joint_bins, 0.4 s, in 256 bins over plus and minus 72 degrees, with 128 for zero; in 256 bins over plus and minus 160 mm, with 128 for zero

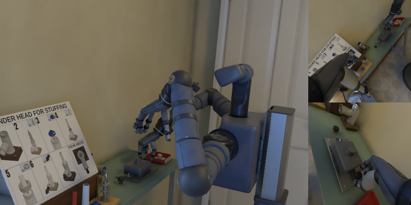R joints 110 47 -118 120 -110 44 -135, 492 -114 45, -1 -1 -100, 79 61 -2, 15, tips 14 26 124, 15 69 125, 6 43 71, -9 40 63, -22 40 57. L joints 98 98 -31 128 123 -105 24, 250 349 317, 0 0 -100, -94 34 0, 96, tips 15 12 123, 21 -106 124, 4 -106 125, -13 -107 122, -28 -104 102. Torso joints 619. Base. Camera -261 1520 669, 40 -90 -19, -91 -42 7

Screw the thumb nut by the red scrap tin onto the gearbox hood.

128 128 128 128 129 127 126 24 129 130 128 129 124 128 128 128 130 127 128 130 128 127 130 128 128 128 128 128 128 128 255 128 128 128 128 128 128 128 128 128 128 128 128 128 128 128 128 128 128 128
